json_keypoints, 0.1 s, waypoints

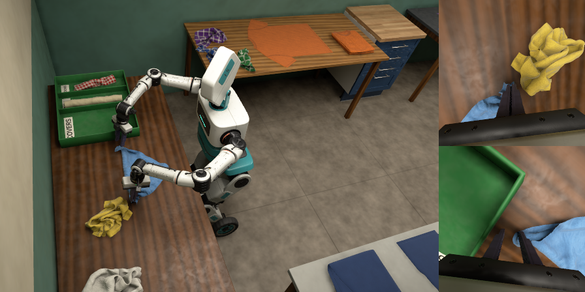R 586 -160 39, 17 0 -99, -42 90 -7, 40. L 590 249 42, 18 0 -98, 98 -1 18, 2. Base. Camera 686 1254 1606, -31 -59 -74, -93 34 12
{"right": {"points": [566.4, -159.6, 157.7, 599.2, -187.1, 41.6, 573.7, -132.8, 37.1]}, "left": {"points": [568.5, 248.8, 160.4, 600.6, 249.3, 44.3, 579.0, 249.5, 40.4]}, "base": [0.0, 0.0, 0.000]}

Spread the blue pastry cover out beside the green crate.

{"right": {"points": [566.3, -159.7, 194.4, 603.5, -196.3, 79.2, 569.5, -123.9, 73.1]}, "left": {"points": [568.5, 248.8, 160.4, 599.6, 249.2, 44.0, 579.9, 249.4, 40.5]}}
